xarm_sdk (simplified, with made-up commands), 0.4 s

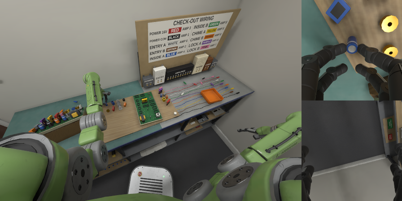R 318 -542 126, 0 0 -100, 98 20 0, 126, tips 18 -74 147, 18 74 147, -18 74 147, -18 -74 147. L 575 446 50, 0 9 -100, -100 -1 0, 14, tips 19 15 147, 18 -15 148, -18 -14 147, -18 14 147. Base. Camera 108 6 717, 61 5 -79, 9 -100 0
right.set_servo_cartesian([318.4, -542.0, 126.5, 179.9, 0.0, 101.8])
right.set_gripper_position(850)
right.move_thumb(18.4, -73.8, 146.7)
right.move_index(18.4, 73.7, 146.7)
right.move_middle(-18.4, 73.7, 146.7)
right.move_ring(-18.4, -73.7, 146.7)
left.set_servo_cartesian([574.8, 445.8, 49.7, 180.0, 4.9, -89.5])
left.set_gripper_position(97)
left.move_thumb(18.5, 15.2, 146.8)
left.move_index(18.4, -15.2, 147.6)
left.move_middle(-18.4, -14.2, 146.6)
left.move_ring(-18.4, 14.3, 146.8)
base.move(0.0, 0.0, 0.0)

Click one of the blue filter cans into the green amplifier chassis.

right.move_middle(-18.4, 73.6, 146.7)
left.set_servo_cartesian([574.6, 445.6, 46.1, 180.0, 4.9, -89.6])
left.set_gripper_position(0)
left.move_thumb(18.6, -10.4, 132.1)
left.move_index(18.4, 21.2, 125.0)
left.move_middle(-18.4, 19.1, 126.2)
left.move_ring(-18.4, -20.1, 126.4)
